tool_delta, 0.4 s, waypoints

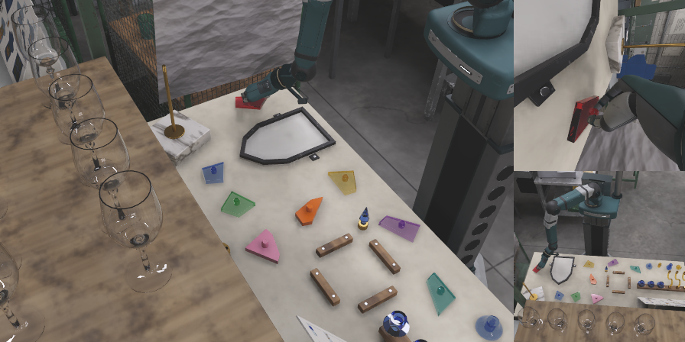R -34 1122 1379, -30 73 62, -90 0 -43, 5, tips 15 32 124, 16 60 125, 6 44 66. Camera 1151, -1 73 69, 100 1 0

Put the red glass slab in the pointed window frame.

R496500500517539526495t501510497i502491497m500500497
